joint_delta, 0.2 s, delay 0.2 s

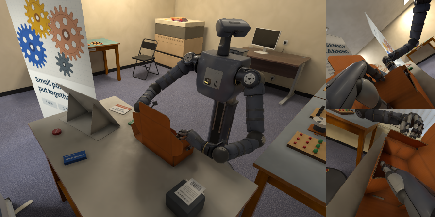R joints 42 30 -49 82 89 -80 -47, 471 -95 809, -29 6 -96, 7 100 4, 19, tips 58 103 74, 26 142 99, 4 133 118, -15 129 111, -40 123 85. L joints 19 26 -10 87 114 -77 -77, 497 119 922, 8 -78 -62, -7 62 -78, 66, tips 15 11 123, 22 -65 129, 3 -75 129, -15 -70 124, -33 -68 112. Torso joints 687. Base. Camera 1130 635 1559, -60 -64 -49, -74 67 3

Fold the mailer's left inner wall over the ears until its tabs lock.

R502488493467503489492499t498501501i500501498m500500500r500500500l500500500 L507503489507482507508485t501497501i500510498m501518497r502515498l504507499 B500500500
